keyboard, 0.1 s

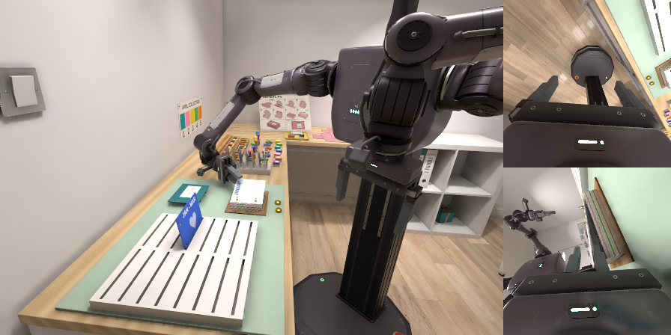R -38 396 886, 62 16 -77, 2 98 22, 24. L 227 243 423, 6 98 17, -61 -10 78, 110. Base. Camera 465, 1 36 93, 100 -3 0

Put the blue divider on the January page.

R> a3 w5
